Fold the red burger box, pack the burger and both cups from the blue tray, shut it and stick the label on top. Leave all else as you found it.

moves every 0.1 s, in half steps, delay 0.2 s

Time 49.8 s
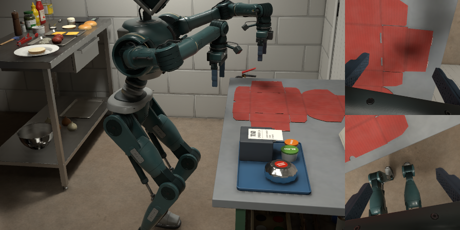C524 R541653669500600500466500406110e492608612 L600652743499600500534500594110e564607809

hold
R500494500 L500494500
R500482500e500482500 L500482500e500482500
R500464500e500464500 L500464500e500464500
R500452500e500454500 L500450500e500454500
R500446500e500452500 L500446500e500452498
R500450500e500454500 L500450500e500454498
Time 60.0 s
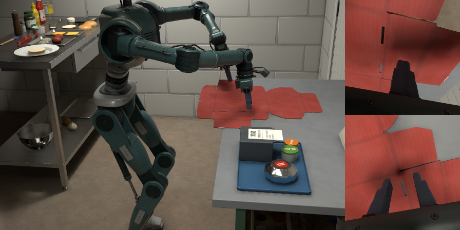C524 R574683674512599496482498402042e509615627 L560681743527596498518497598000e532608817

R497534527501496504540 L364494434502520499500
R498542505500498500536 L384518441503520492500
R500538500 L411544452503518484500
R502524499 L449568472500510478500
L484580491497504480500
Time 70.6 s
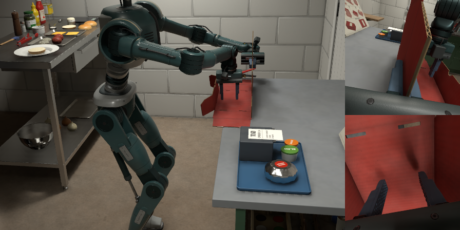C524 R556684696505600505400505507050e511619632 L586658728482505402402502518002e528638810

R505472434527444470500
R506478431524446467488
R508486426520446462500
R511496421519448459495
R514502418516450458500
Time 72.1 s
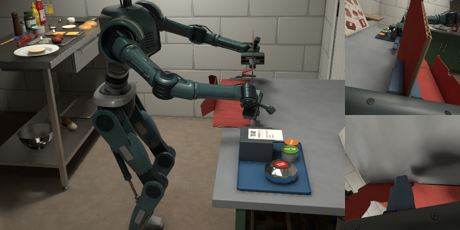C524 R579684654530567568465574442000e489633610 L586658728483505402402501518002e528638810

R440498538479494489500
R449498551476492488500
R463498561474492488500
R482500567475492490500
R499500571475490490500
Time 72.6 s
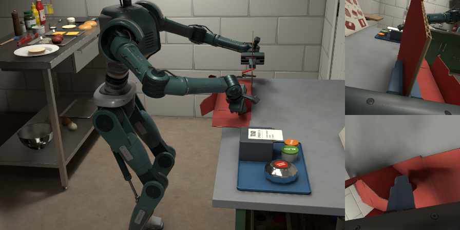C524 R566684664534575557474566429000e480628603 L586658728482505402402501518002e528638810

R517502566476492492500
R533502560477496491500
R544502549483498494500
R548502535485498495500
R532502518
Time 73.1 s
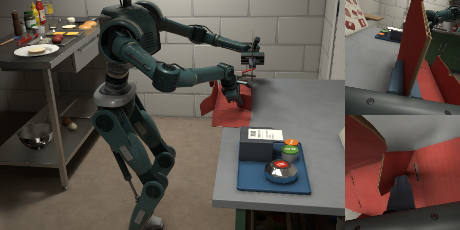C524 R567684681538583541484550415000e491626609 L586658728482505402402501518002e528638810

R513500506497500499500
hold
hold
hold
hold
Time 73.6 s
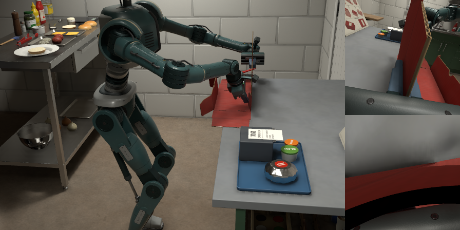C524 R573684686539585536486544411000e498626615 L586658728482505402402501518002e528638810

R501504497
hold
R501504497
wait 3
R465498470512502504500 L497516499
R429496437523504509500 L496516500
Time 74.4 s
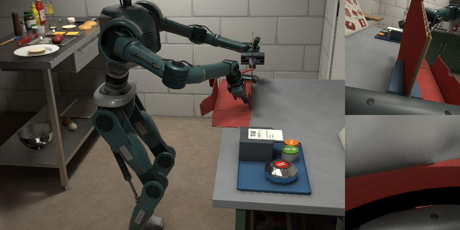C524 R573684686539585536486544411000e498626615 L586658728482505402402501518002e528638810

R418496409522502513500 L494516500
R423496403513500517500
R417496410496496519500
R404496421482490520500e432462462
R392500440474488521500
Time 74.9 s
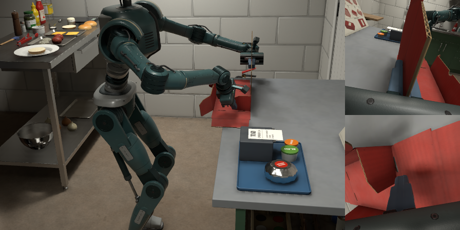C524 R556683667532583546480553418000e480625602 L585658727482505402402501518002e528638811

R384506459471490524500
R380510488471490526500
R384508516476490526500
R403506543479492523500
R431506560481492518500
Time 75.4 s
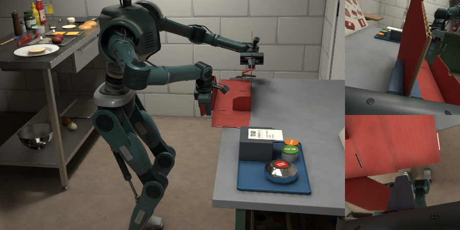C524 R527684657510596527480529406000e465617594 L585658727482505402402501518002e528638811

R479504568486494509500
R526502563494498500500e579508534
R561500530501500491500
R576500492507500485500
R579500470516500481500
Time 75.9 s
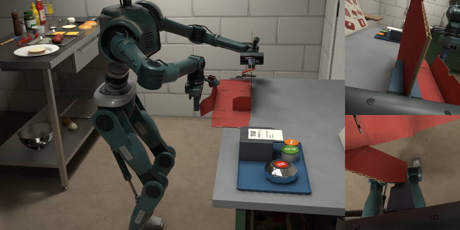C524 R519685672502599516482516403000e477620599 L585658727482505402402501518002e528638811

R574504470521498481500
R573506485525498486500
R574506504527498492500
R571506529522498502500
R559504548514500510500
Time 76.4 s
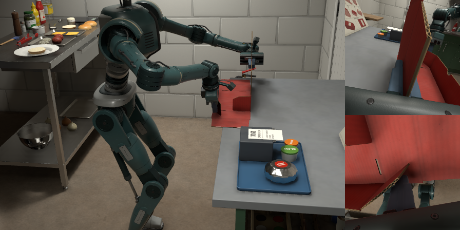C524 R539686667514594532486534407000e476621599 L585658727482505402402501518002e528638811

R539502564507500519500
R519500572501500525500
R495498572500500528500
R478498566498500524500e545498539
R463500555499500515500
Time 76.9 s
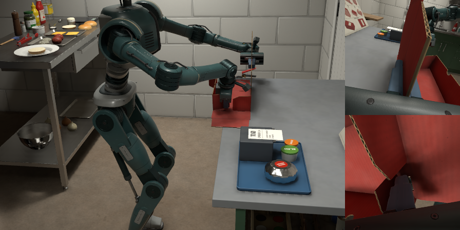C524 R550686682500591541481540410000e491625610 L585658727482505402402501518002e528638811

R460502541498500507500
R472504523
R490502508501500502500
hold
hold
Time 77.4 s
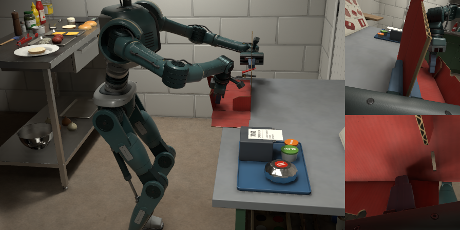C524 R542686692491592539477537410000e498625615 L585658727482505402402501518002e528638811

R527502460500500489500 L498516501
R547500420501500480500 L496516500
R521494402500500472500 L496516500
R473486416497500469500 L496516500
R429472448487500477500
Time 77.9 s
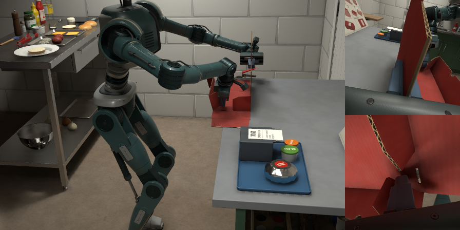C524 R548686682499592540480539410000e494625612 L585658727482505402402502518002e528638811

R407462486481500488500
R424464531479500495500
R460470558483502500500
R502482557e559492531
R528492530498500501500
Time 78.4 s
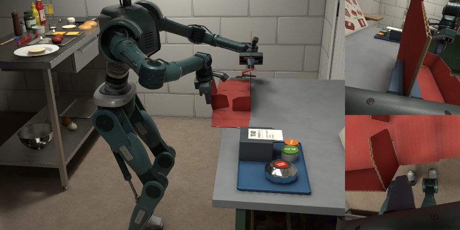C524 R530678677514595528486530406000e478619600 L584658727483505402402502518002e527639812

R513504482503502501500
R486510441509506501500
R482518408523518500500
R494524393537528501500
R504528385543532501500
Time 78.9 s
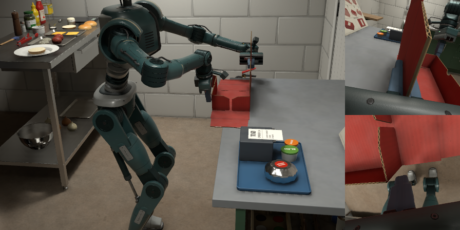C524 R531678674514594530482532407000e480618601 L585658727482506402402501518002e528638812

R508530386541530501500
R511534387536524504500
R515538392532520505500
R515544415526514505500
R514548448519510506500
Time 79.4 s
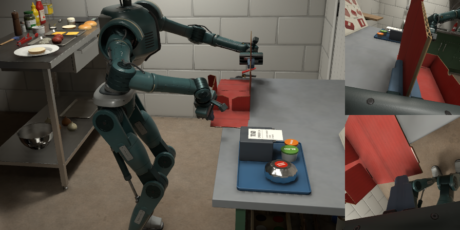C524 R532686645523579556459560431000e453617592 L584658727482506402402502518002e527638812

R514552497
R512546532
R510494537497498499500e513496501
R509436524496494495500e498470494
R516406520492486486500e493470494
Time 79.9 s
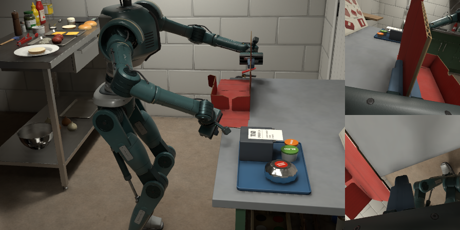C524 R535697640524573564453566441000e455623593 L585658727482506402402501518002e527638812

R527408531490480478510
R535414540488476475508
R540420549489474470520
R546430560490472467500
R549442567492472467520
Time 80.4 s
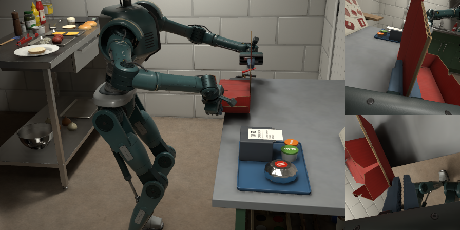C524 R541675647527574561475567430008e455617592 L584658727482506402402501518002e527639812

R551460573496476472500
R549476573500484477518
R543492569500492483500e551504517
R536504561500498489524e545506517
R525516550499500492500e534512515
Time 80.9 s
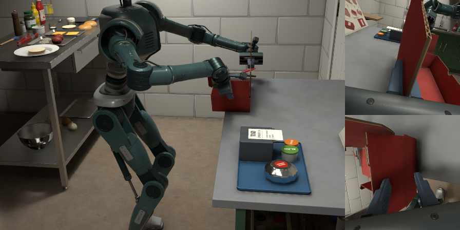C524 R554663665533570564507566425045e467619595 L585658727482506402402501518002e527639812

R518524542497502493523e527512513
R515528535493504494500e527506513
R514530531488504496500
R512534521476510498493
R511536511463516499480
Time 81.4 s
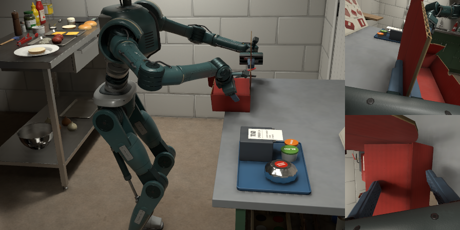C524 R559668677538569561511562423079e477621599 L585658727482506402402501518002e527638812

R507540502449522502500
R507538495445526502500
R507522495463518499500
R505508496485508499500
hold
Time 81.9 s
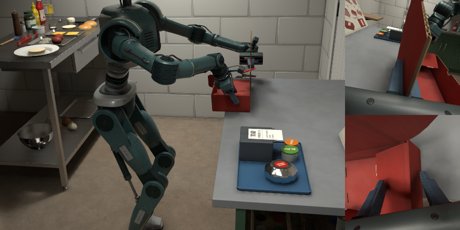C524 R561677679545586525498529404059e489618606 L584658727482506402402502518002e527638812

hold
R500520496483510500494 L499516498
R502538495467518502491 L497516497
R509548496463520503500
R515548494468516506485
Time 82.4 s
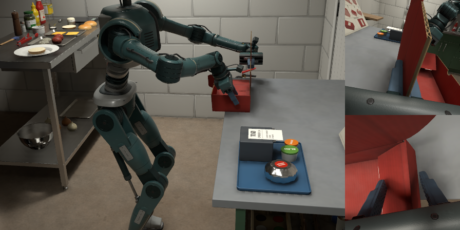C524 R561679679547587513492519402053e493618609 L584658727482506402402502518002e527638812

R515534488481510505500
R511516483493504503479
R506504481
R501500480500500500490
R500500483498502501490
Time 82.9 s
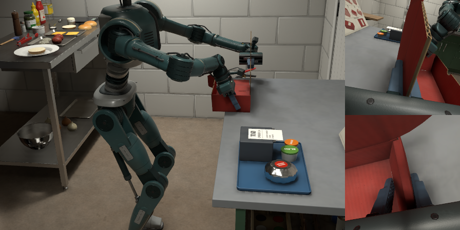C524 R564686677545589493482501402027e502620618 L584658727483506402402502517002e527638812

R501500487496502501490
R501502491496502501491
R502502493496500501493
R502502499498500501495
R502502499498502501495
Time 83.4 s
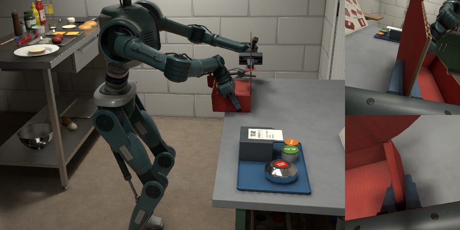C524 R563686674545589493482501402010e500620616 L584658727483506402402501517002e527638812

hold
hold
R501512497501502502508
R499524498
R499534498
R499542498500502500508
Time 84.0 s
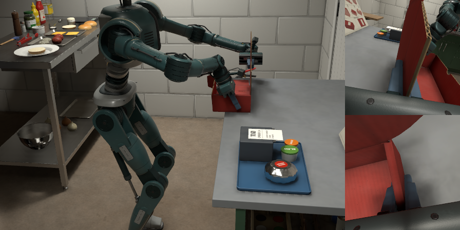C524 R563686674545589492483500401009e500620616 L584658727483506402402502517002e527638812

R499548498
R499546498499502503508
R499546498
R501544497499500498500
R501542497
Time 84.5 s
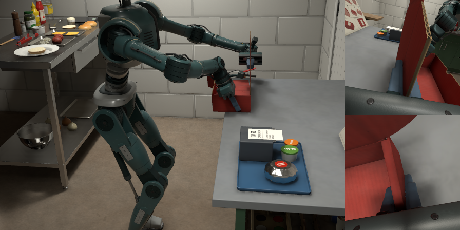C524 R563688674544590492482500402010e500621617 L584658727483506402402502517002e527638812

R501540497
R501526497
R501512497
R501508497
R502508499
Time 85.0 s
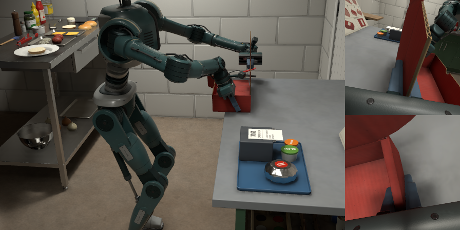C524 R563688674543590492482500402010e500621617 L584658727483506402402502517002e527639812

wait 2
R502508499499500496490 L501510502507500502528
L503504507
L511498545
L520492587504500499500
L523494600505502492500
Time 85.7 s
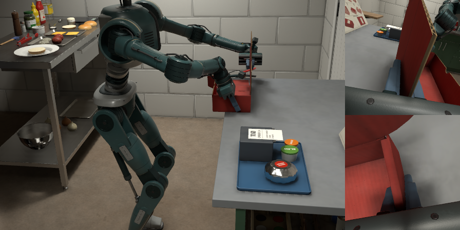C524 R563688674543590493483500402010e500621616 L584659727482507402402500518013e527638813

L523496588508504482492e504472516
L525498565513504467500
L527502548518506452489
L527506531522508440500
L527510522526508432494
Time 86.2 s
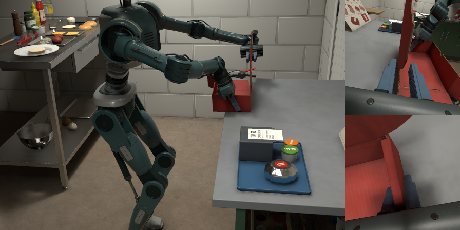C524 R563688674543590493483500402009e500621616 L589657749482516403403513520022e527632818

L525520516526510428500
L521532509527514430500
L513554499528520432500
L508572493528524434490
L503588486529528436500
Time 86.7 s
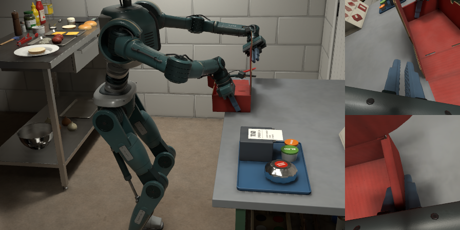C524 R563688674543590493483500402009e500621616 L595661755493545411428560536010e527627821

L499588481528528438500e493510505
L485574467520524452500e491512505
L472548459513518467500
L453526473512510481500
L440508495511506485500
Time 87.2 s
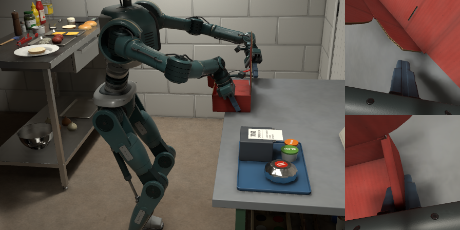C524 R563688674543590493483500402009e500621616 L595681750505566425479574564000e525630822

L434500495514506486500
R502510499499502496500 L433498482518506485500
L442498464519506482500
R501510497 L450500453519508482500
L465500441519510482500
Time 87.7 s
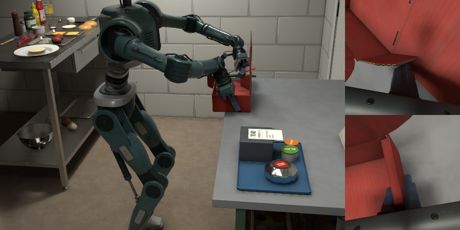C524 R563688674544590493483500401009e500621616 L580684745511574433497567574000e519627831

L480500435519510482500
L498502432520506484500
L514502435518504487500
L527500443515502488500e541488438
R502510499 L532502456512500491500e533488445
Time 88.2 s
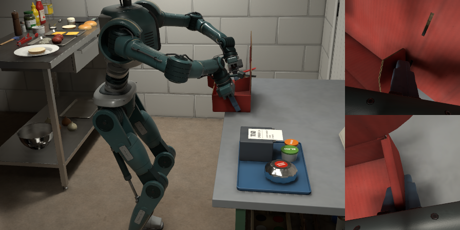C524 R563688674544589492483500402009e500621616 L572683730520582446512553584000e525624825

L523502476e516500468
L510502492e505502490
L502500499499500498500
L502500499
L502500499500500500500
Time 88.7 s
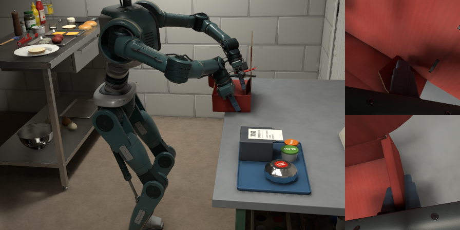C524 R563688674544590492482500402009e500621616 L577684721525585453516544588000e532622814

hold
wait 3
L503502501
hold
L503504501
hold
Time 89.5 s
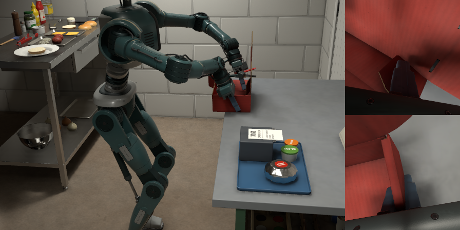C524 R563688674544590492482500402009e500621616 L577684721525585453516544588000e532622814

hold
hold
L484500542489500511500
L465500588479500519500
L460496616484500521500
L460494616498502518500
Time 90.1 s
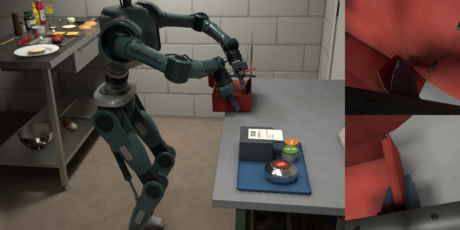C524 R563688674543590492482500402009e500621616 L576684724523584451515547587000e530623817

L450494611514506514500
L435498604526510512500
L417504591533510513500
L404508575535510514500
L392510547535510514500
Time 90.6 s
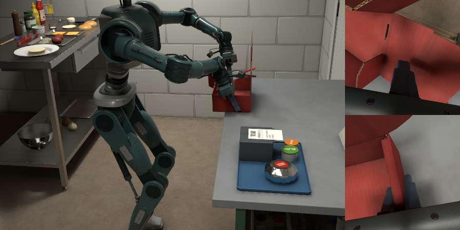C524 R563688674544590492482500402009e500621616 L563683753510587453511546588000e514619839

L386508520531510514500e495484504
L397506488527508513500e520490486
L422504463523508510500e544506464
L465504443514506503500e559512446
L511502434505502496500
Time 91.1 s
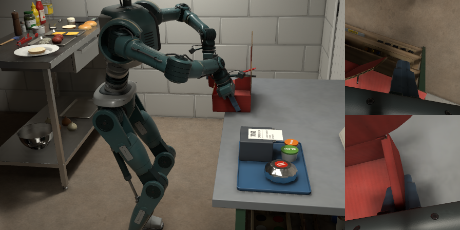C524 R563688674544589492482500402009e500621616 L536684763496598478514522596000e510615843

L549500456496500491500
L574498481486500486500
L581502499478502487500
L580504502474502493500
L575506489471502498500
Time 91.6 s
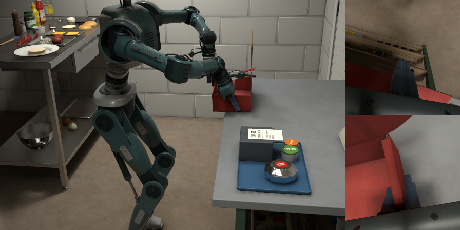C524 R563688674544590492482500402009e500621616 L540685751500598481518519597000e520617833

L570506469473502502500
L553506448482502509500
L537504435491500516500
L513502427500500522500
L491500426507500525500
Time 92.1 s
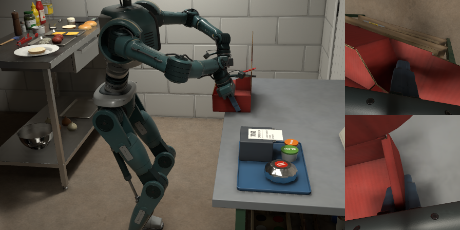C524 R563688674544590491481500402009e500621617 L558686746500591460519540590000e521621831

L471500434511500524500e539496434
L457500448510500520500
L448500464507500512500
L448502475503500507500
L466502485
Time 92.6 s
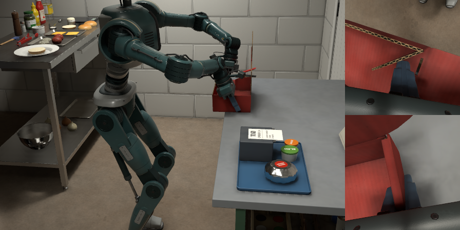C524 R563688674544590492482500402009e500621616 L555686728481591464511538592000e532622814

L487502494501500502500
hold
hold
L531502527495498493500
L561502554492494484500
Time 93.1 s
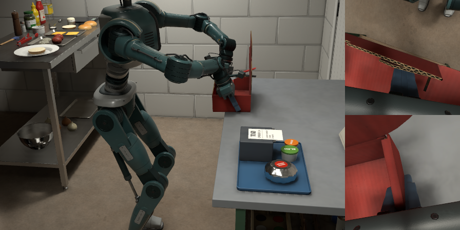C524 R563688674544589493485500401009e500621616 L548686725478591466510537592000e532622813

L564500583485490478500
L539496597481486477500
L516492609477476483500
L501488611473468495500
L497496610472468506500
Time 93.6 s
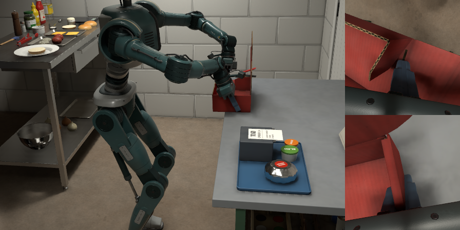C524 R563688674544590492483500402009e500621616 L558686740493590456509545589000e524622828

L499506610476472509500
L501518609480478514500
L500528603483484517500
L502538578487488516500
L501544547492492512500
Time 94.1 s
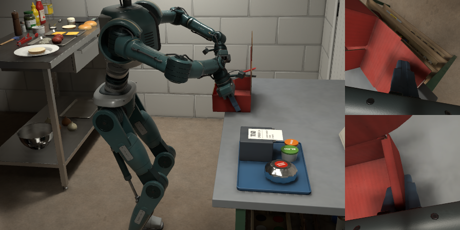C524 R563688674544590492482500402009e500621616 L558686770505578437485563576000e499620849

L496550501496496506500e514514491
L494544466
L497492463501502497500
L500438477504506494500
L510408475505514485500
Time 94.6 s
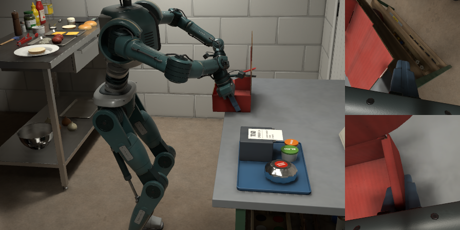C524 R563688674544590492482500402009e500621616 L557697778503573432475567570000e498622849

L513408461504520477510
L519414450502524471508
L523420442501526470520
L524430429498528467500
L526442422495528465533e540498476
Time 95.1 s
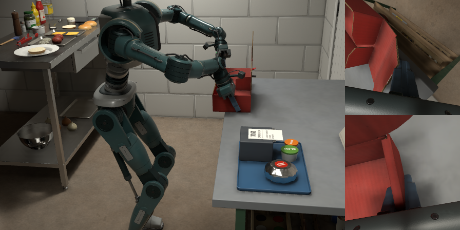C524 R563688674543590491481500402009e500621617 L560677769506574433495567574000e498618850

L525460414495524470500e548500469
L525476409495516476540
L519492420494508485537
L515504432494502489540
L508516443497500493537
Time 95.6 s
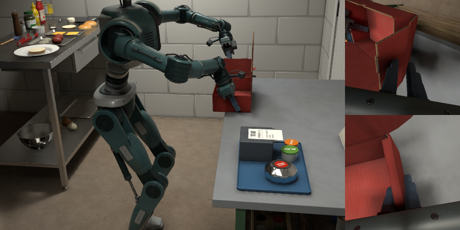C524 R563688674543590491481500402009e500621617 L566663748511570430529565570019e510618843

L504524454502498493540
L505528462505496492533
L504530466510496492517
L506532476522492490500
L505536485534484487487
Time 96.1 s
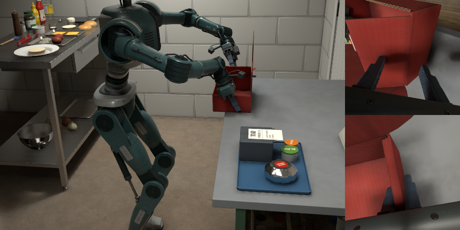C524 R563688673543590492481500402009e500621616 L568667735516569429535563569064e517621835

L507538495547476484500
L507542502556472483490
L511538502553474482500
L515540501546476485497
L520548501539480490500e537500424
